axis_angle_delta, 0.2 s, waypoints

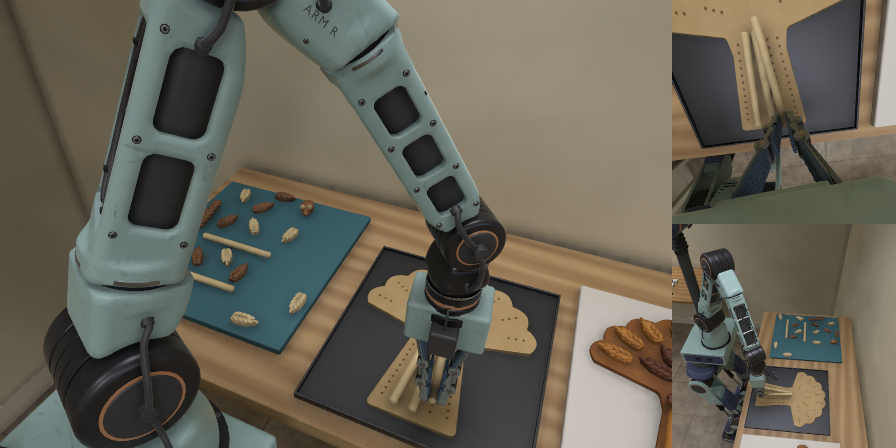R 297 -232 66, 1 1 -100, 12 -99 -1, 12. Base. Camera -148 -301 674, 72 35 -60, 43 -90 -1

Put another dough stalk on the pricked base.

position: -0.1 -0.7 -0.1; rotation: -0.88 0.08 -0.48 0.6; gripper: 1.1
base: 0.0 0.0 0.0
